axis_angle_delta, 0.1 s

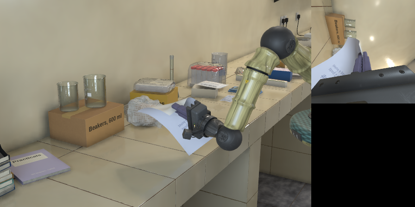R 629 12 219, 50 -84 20, 20 34 92, 2. Camera 970 1327 638, -19 -94 -28, -98 21 -1

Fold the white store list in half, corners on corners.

position: 0.9 2.2 -2.1; rotation: 0.33 -0.54 0.78 7.3; gripper: 0.0
